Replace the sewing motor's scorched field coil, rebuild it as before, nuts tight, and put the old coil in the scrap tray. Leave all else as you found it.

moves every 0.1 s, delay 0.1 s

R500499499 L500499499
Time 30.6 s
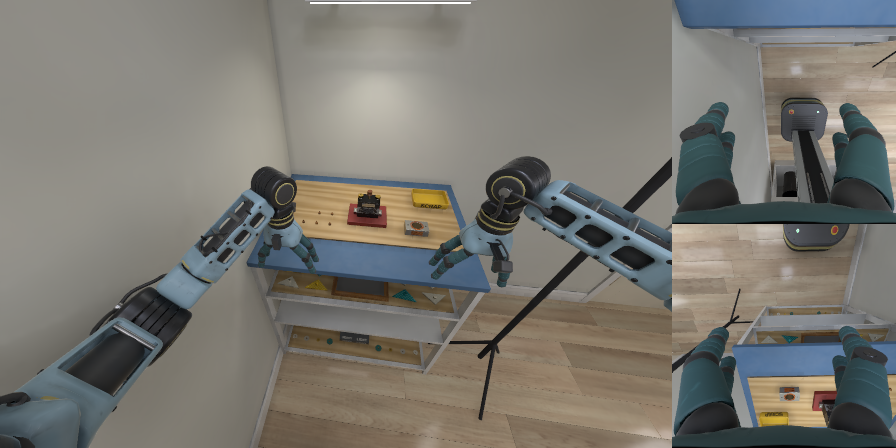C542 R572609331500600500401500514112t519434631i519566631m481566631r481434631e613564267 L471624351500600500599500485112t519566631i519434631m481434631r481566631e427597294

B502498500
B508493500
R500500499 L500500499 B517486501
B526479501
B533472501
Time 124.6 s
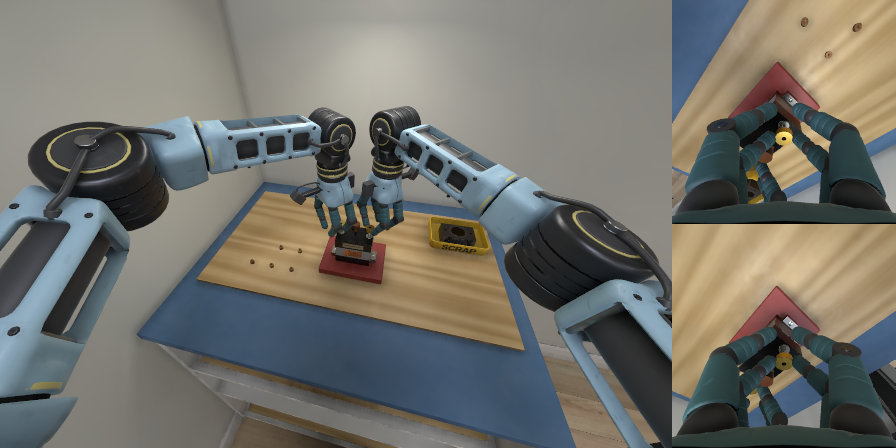C542 R526598357497600498551500414015t519485631i519515631m481517631r481483631e565554292 L501599356503600501448501585014t519516631i519485631m481483631r481517632e440538307

R501500498m500492497 L501500499m500508497
R501501498m500491497r500509497 L501501499r500492497
R501502498 L501502499
R501503499 L501503498r500491497
R500503499 L500503498m500508497
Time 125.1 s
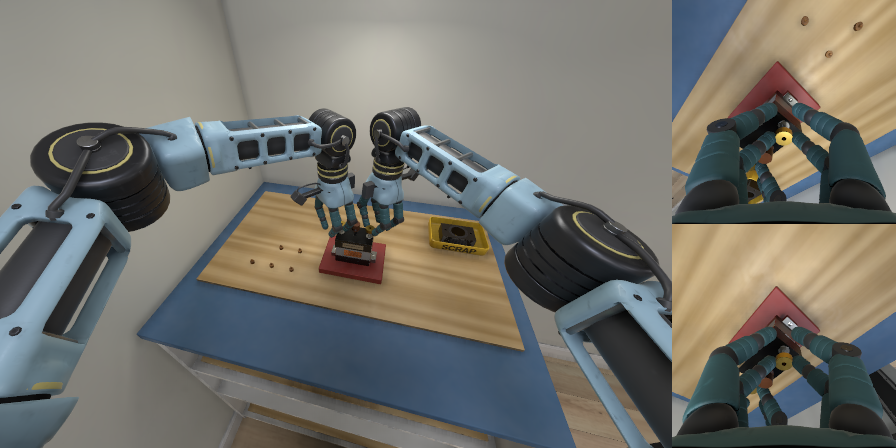C542 R526599357497600498551500414015t519485631i519515631m481516631r481483631e566554292 L501599356503600501448501585014t519516631i519485631m481484631r481517631e440538307

R500504498m500490497r500510497 L500504498m500509497
R500504498 L500504499
R501505498 L500504499r500490497
R501505498 L500504499
R501504498500505500500 L499503499501505500500m500510497
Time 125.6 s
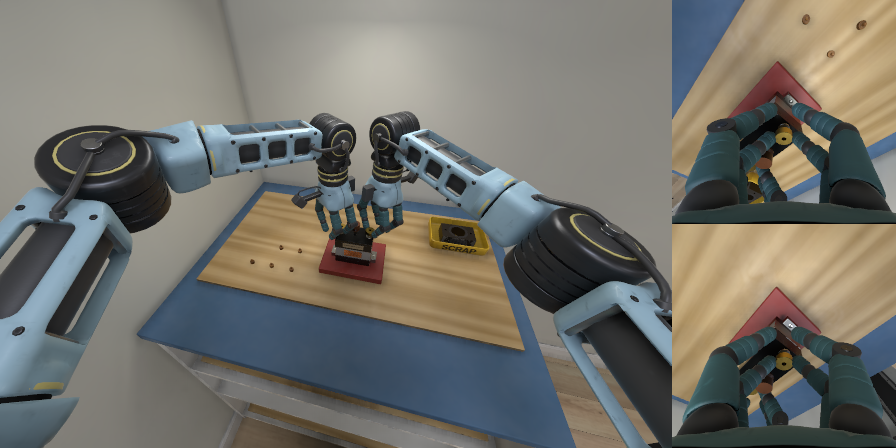C542 R526601357497600498551500414015t519485631i519515631m481516631r481483631e566555292 L501601356503600501448501585014t519516631i519485631m481484631r481517631e440539307

R501502496500515501500m500489497r500511497 L498502500501516499500r500490496e499501500
R502501494499529502500 L497501503502530498500
R502501491499543503500 L497501506501544498500r500489496
R502501490499550503500 L498501507501550497500
R501500490500549503500 L499501507500549498500m500510497
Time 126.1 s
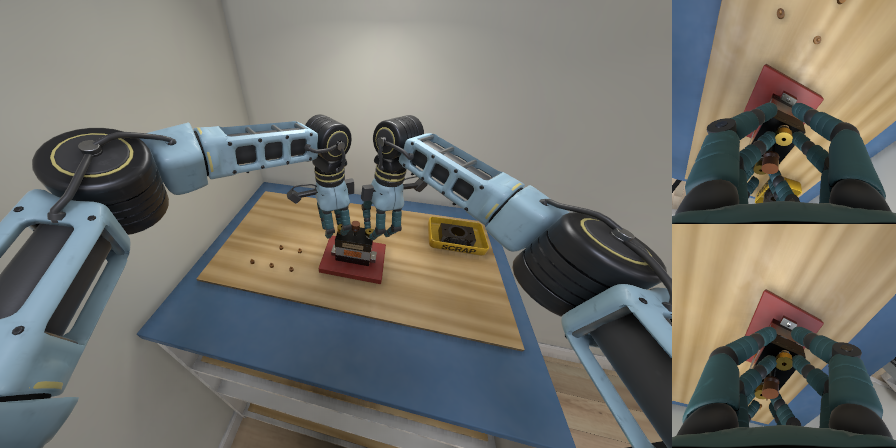C542 R526602356494600499520500402015t519485631i519515631m481516632r481484632e569556292 L500602358506600501480500598014t519516631i519485631m481484631r481516631e439539307

R500501492500540502500m500488496r500511496 L500501505500539498500
R500500494500524501500 L500501503500524499500m500511497r500488496
Rr500512496
R500500498m500488495
hold
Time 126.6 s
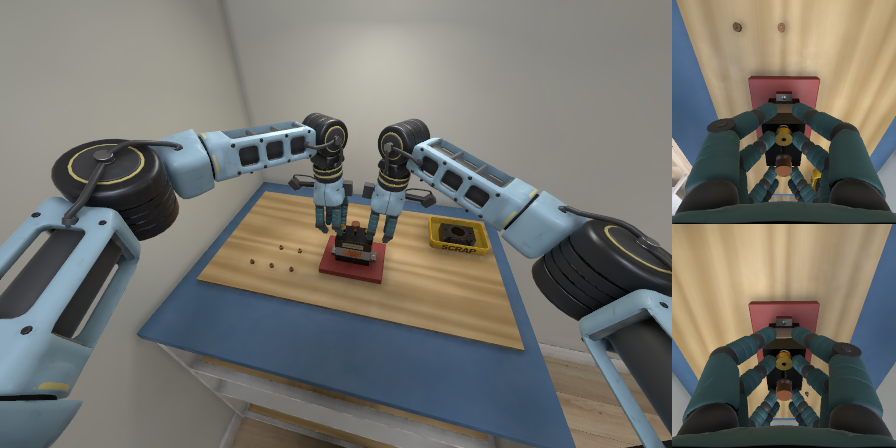C542 R526602354492600502477500403015t519485631i519515631m481516632r481484632e575558291 L500602360508600498523500597014t519516631i519485631m481484632r481516631e440543308

Rm500488495 L499500499501500500500m500512496r500488496
Rm500488495
Rr500513495
Rm500487495 Lr500487496
R500500499500501501500t500496500i500504500m500491496r500509496 Lt500503500i500496500m500509496r500491496
R500500499501501504500m500492496 L499501499499499496500m500508496r500492496
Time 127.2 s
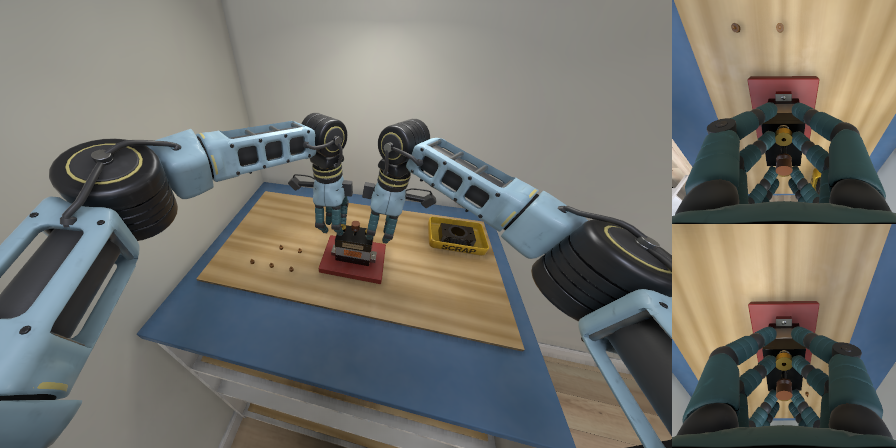C542 R526602354492600502477500403015t519485631i519515631m481516631r481484632e575558291 L500602360508600498523500597014t519516631i519485631m481484632r481516631e440543308

R501501498502500508500i500503500r500508496 L499501500498499493500t500503500
R500501493m500492496 L500501505498500492500m500507497r500493497
R499500486501500505500m500492497r500507497 L501500511m500507497
R502500485m500494498 L498500512r500495498
R506500488m500497499 L493500509r500498499
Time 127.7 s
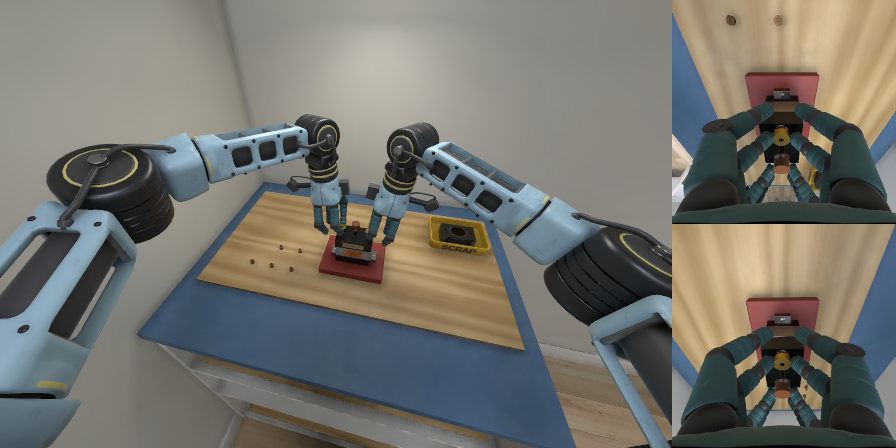C542 R526602353485599504477500403022t519481631i519519631m481513629r481480631e580560290 L501602361515599496524500597021t519519631i519481631m481479631r481513629e438544308

R508500492m500505502r500515495 L491500506m500515496r500505502
R507500496m500508503r500517495 L490500503m500518495r500508502
R506500507r500516495 L491500492m500519495r500507502
R506500519 L492499479m500518495r500505501
R503499520 L497499476
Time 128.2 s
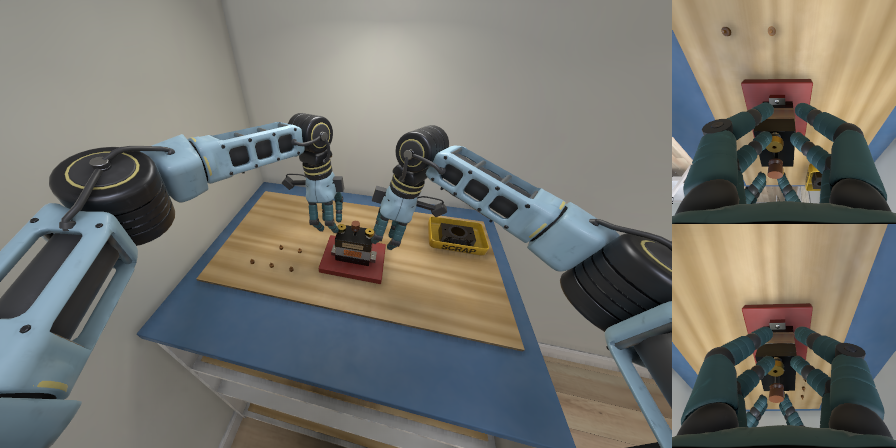C542 R529602351484599504476500403022t519481631i519519631m481516631r481484630e584561288 L497603363516599496524500597021t519519631i519481631m481481631r481517630e437545308

R498499515m500502500r500500501 L502498481m500507498
R493499507m500501500r500492503 L508499489m500493502
R489499505r500490504 L512500492m500489504r500498500
R486500504m500495499 L514500493m500489503r500494499
R485500503m500491498r500495501 L514500493m500493502r500490499
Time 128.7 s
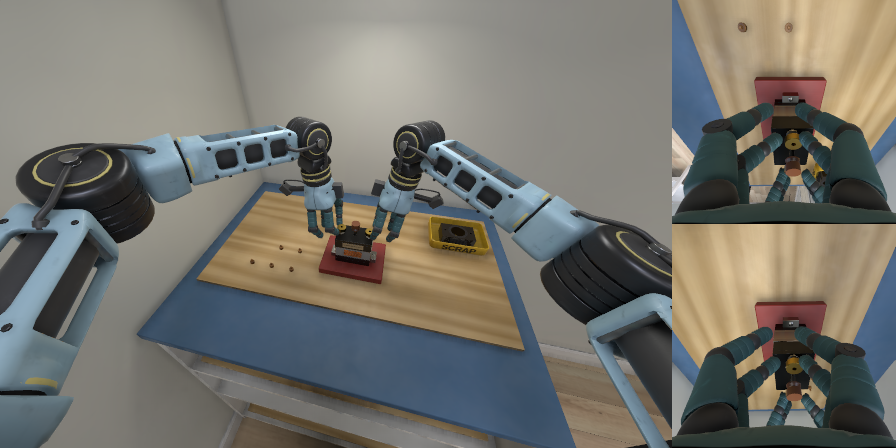C542 R529602356484599503477499403022t519481631i519519631m481527632r481486630e578559290 L498602357516599497523499597021t519519631i519481631m481488629r481527632e432543307

R487500503m500487498 L512500494m500496501r500487498
R490499501m500484497 L510500496r500485497
R492499490m500484496r500499500 L509500507r500484497
R493499478m500485496 L509500518r500485496
R498500476m500488496 L504499521r500487496
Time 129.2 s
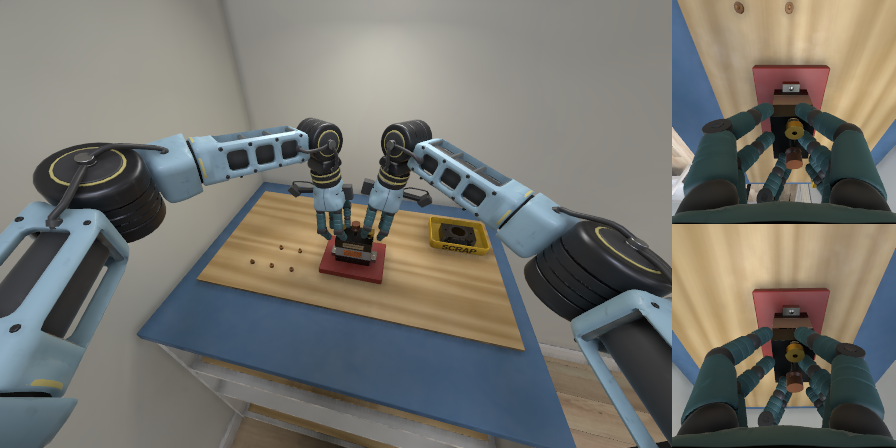C542 R524602357484599503477500403022t519481631i519519631m481522632r481481631e574559291 L503602356516599497523500597021t519519631i519481631m481481631r481522632e436544308

R503500481m500496499 L499499515r500496498
R508500489m500504501 L493499508r500505501
R511500493m500507502 L488500504r500507502
R513500494m500507502r500508499 L485500504m500507498r500507502
R514500494r500512498 L485500504m500511498
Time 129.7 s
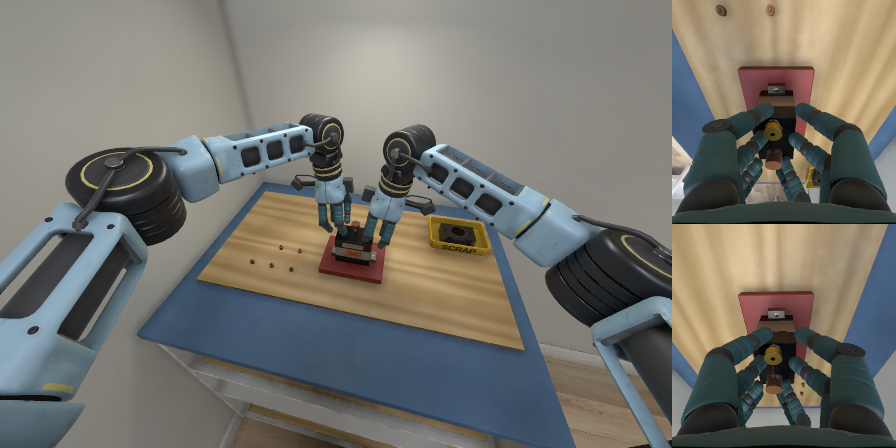C542 R524602351484599504477500403022t519481631i519519631m481515630r481472633e581560289 L503602362516599496523500597021t519519631i519481631m481473633r481515630e441545308

R512500495r500515497 L487500503m500513497
R510500497r500516497 L490499501m500516496
R508500507r500516496 L492499490m500516496
R508500518r500514496 L492499478m500515496
R503499521 L496499476m500512497e482491496
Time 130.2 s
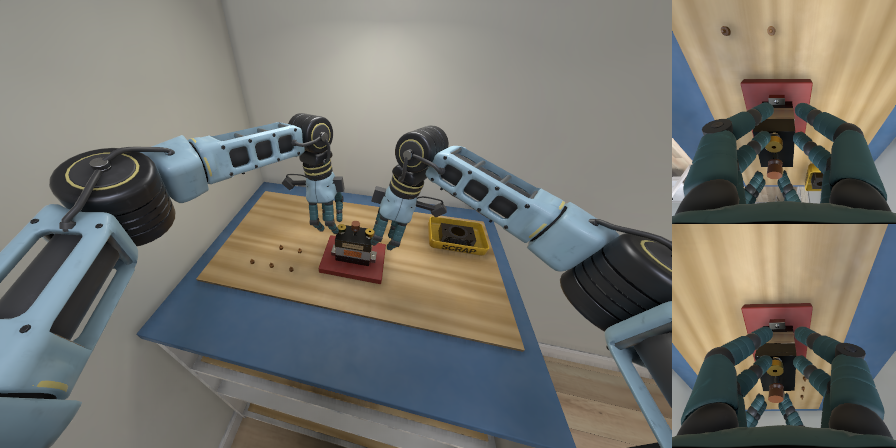C542 R529602350484599504476500403022t519481631i519519631m481519631r481481631e584561288 L497603363516599496524500597021t519519631i519481631m481479631r481519631e437545308

R498499516r500499500 L501499481m500504499e492494498
R492499508r500494502 L507499489m500495501
R489499504r500492502 L512499492m500493502
R486500503m500494499 L515500494m500493502r500494499
R486500503m500490498 L515500494r500490498
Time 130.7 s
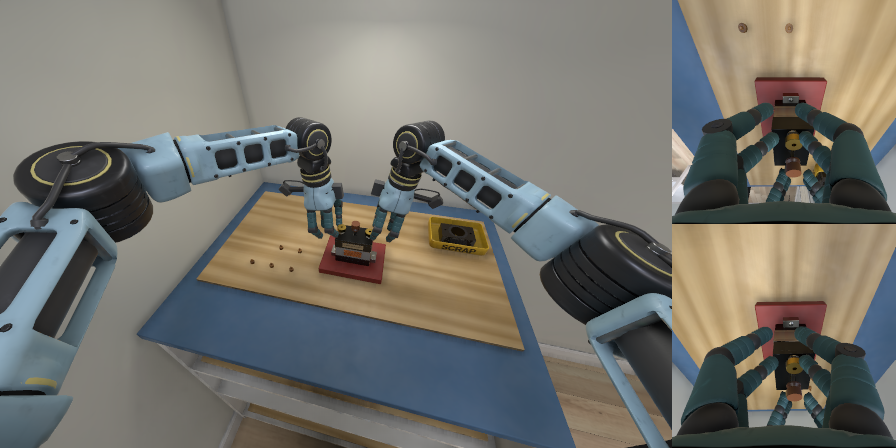C542 R529602356484599503477499403022t519481631i519519631m481527632r481484630e578559290 L498602357516599497523499597021t519519631i519481631m481485630r481527632e432543307

R488500503m500487498 L513500494r500487498
R490499501m500485497 L510500496r500485497
R492499490m500484496 L509499506r500484496
R493499478m500484496 L508499518r500485496
R498500476 L504499521r500488496
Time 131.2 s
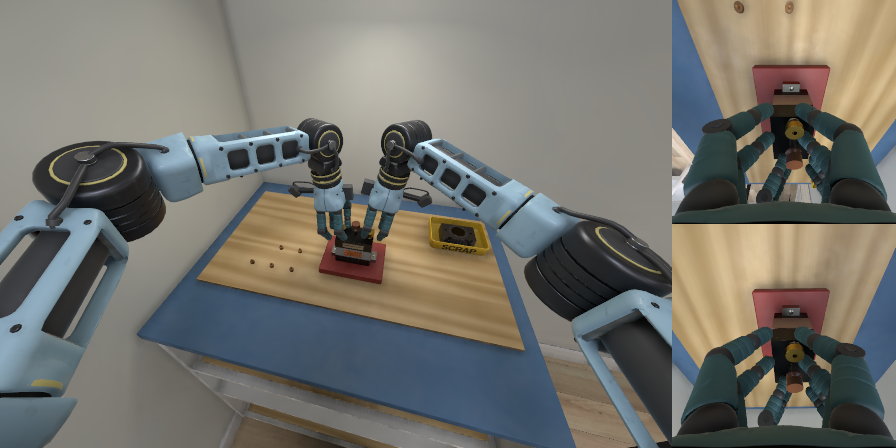C542 R524602357484599503477500403022t519481631i519519631m481522632r481481631e574559291 L503603356516599497523500597021t519519631i519481631m481481631r481522632e437543308

R503500481m500496499 L499500515r500496499
R508500489m500505501 L493500508r500505501
R511500493m500507502 L488500504r500507502
R513500494m500507502r500508499 L485500504m500506499r500507502
R513500495r500512498 L485500504m500510498
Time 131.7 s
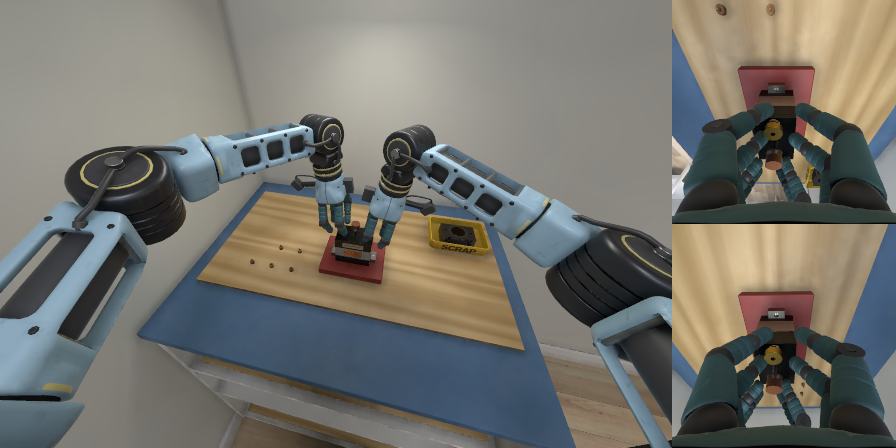C542 R524602351484599504477500403022t519481631i519519631m481515630r481472632e581560289 L503602362516599496523500597021t519519631i519481631m481473632r481515630e441545308

R512500497r500515498 L486500501m500513497
R511500501r500516497 L488500497m500515497
R508500501r500515496 L491499496m500516496
Rr500513496 Lm500514496
Lm500510497
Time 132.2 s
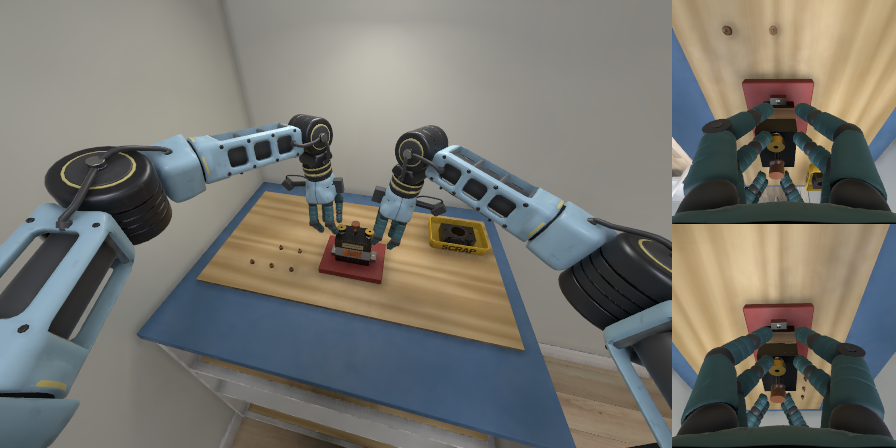C542 R529602351484599504477500403022t519481631i519519631m481519631r481482631e584560288 L497603363516599496524500597021t519519631i519481631m481480631r481519631e436545308

Rr500505498 L500499498
Rr500502499 Lm500504499
Rr500501500 Lm500503499
R501499503r500499500 L499499494m500502500
R503500512r500498501 L498499486m500501500
R502500517r500497501 L498500481m500499500
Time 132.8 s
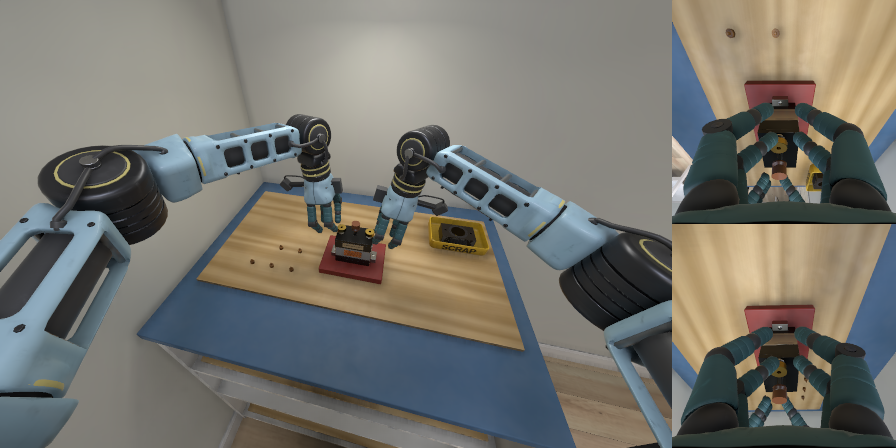C542 R530602351484599503477500403022t519481631i519519631m481519631r481487629e584560288 L497603362516599497523500597021t519519631i519481631m481486630r481519631e436545308

R498500515r500495501 L501500483m500497501
R494499509r500495501 L505500488m500495501
R490499505 L510500492
R487499503m500496499 L513500493m500496501r500495499
R485500503m500492498 L514500494r500491498
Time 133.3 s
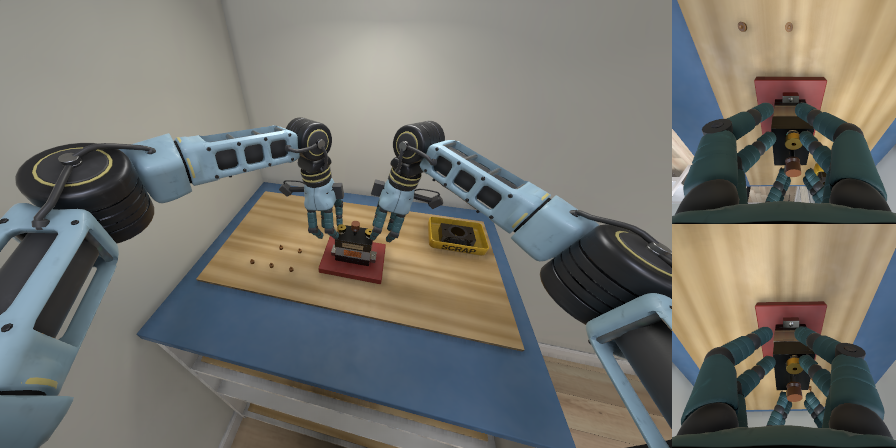C542 R529602356484599503478499403022t519481631i519519631m481527633r481482631e578559290 L498603357516599497523499597021t519519631i519481631m481483631r481527632e432543307

R486500503m500488498 L513500494r500488498
R489500503m500485497 L511500494r500485497
R491500496m500484496 L509500501r500484497
R492499483m500484496 L509500513r500484496
R495499476m500486496 L506500521r500486496
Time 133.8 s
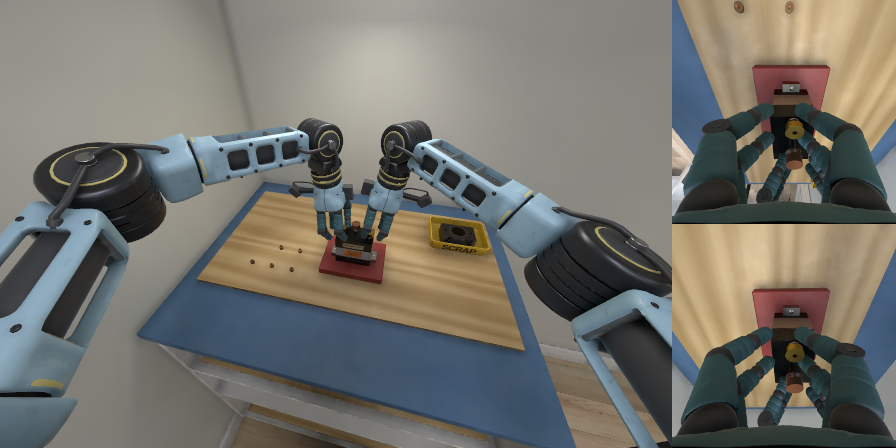C542 R524602357484599503477500403022t519481631i519519631m481521632r481481631e574559291 L503603356516599497523500597021t519519631i519481631m481481631r481522632e436543307

R501499478 L502499518r500490497
R506500485m500502501 L496499511r500502500
R510500491m500507502 L490499506r500507502
R513500493r500505499 L486500504m500505499r500508502
R515501494r500510498 L485500504m500508498
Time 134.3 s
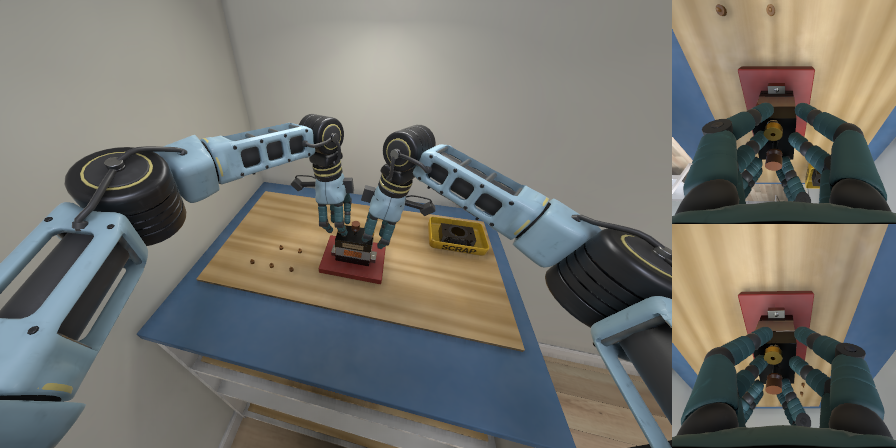C542 R524602351484599504477500403022t519481631i519519631m481515630r481472633e580560289 L503603362516599496523500597021t519519631i519481631m481473633r481515630e441545308

R513501494m500503501r500513498 L486500504m500512497
R511500495r500515497 L489500503m500515497
R508500501r500516497 L490500496m500516496
R508500514r500515496 L491500483m500516496
R505500521r500512496 L494499476m500515496
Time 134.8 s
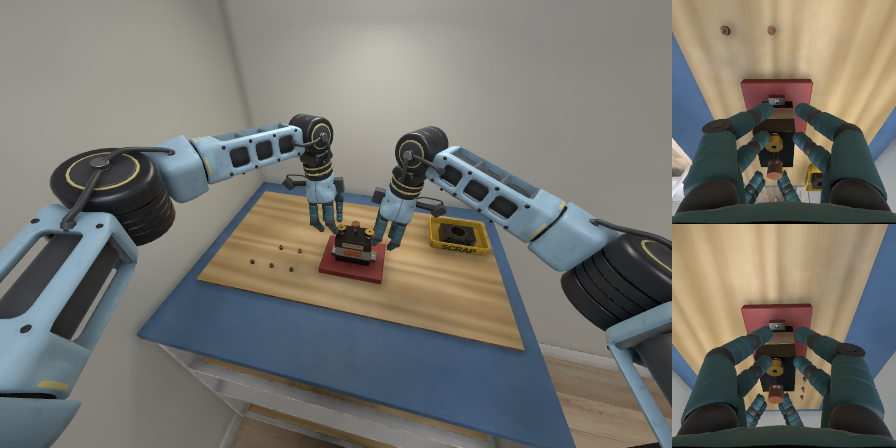C542 R529602350484599504476500403022t519481631i519519631m481519631r481481631e584561288 L498603363516599496524500597021t519519631i519481631m481478632r481518631e437545308

R501499519r500506498 L498499478
R495499511r500496501 L504499486m500498501
R491499505r500493502 L510499491m500493502
R487499504m500496499r500493502 L514500493m500492502
R485500503m500492498r500495501 L515500494r500492499
